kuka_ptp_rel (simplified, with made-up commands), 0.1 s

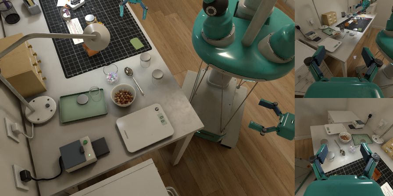R joints 99 15 114 60 90 13, 215 -522 1005, 91 29 -31, 36 -91 20, 88. L joints 7 48 85 54 84 43, 513 44 1017, -22 -96 -18, -97 23 -10, 96. Torso joints 532. Camera 961 -189 1720, -46 -16 -87, -35 94 1

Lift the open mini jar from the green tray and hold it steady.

R: PTP_REL {A1 -4.04, A2 -0.28, A3 -0.88, A4 -4.23, A5 -2.44, A6 -2.86}
R: GRIP(84.0)
